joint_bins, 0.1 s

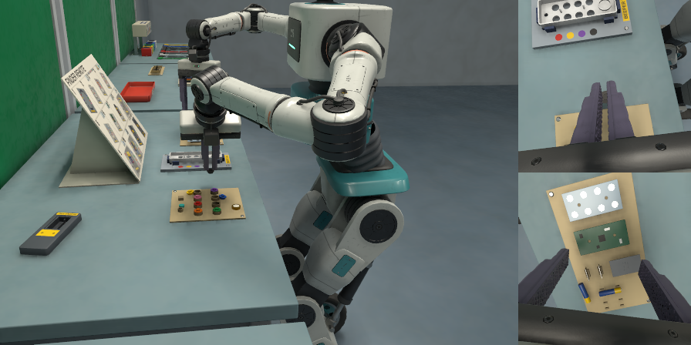R joints 99 63 -100 117 -88 86 -17, 400 -279 880, 0 0 -100, 95 -32 0, 98. L joints 44 68 -50 126 -85 70 -38, 361 163 863, 3 -54 -84, -100 -6 0, 8. Torso joints 315. Base. Camera 334 1197 1252, -8 -93 -37, -100 8 2

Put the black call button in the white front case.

128 128 129 128 128 128 116 196 133 112 123 127 117 132 143 16 128 128 128 128
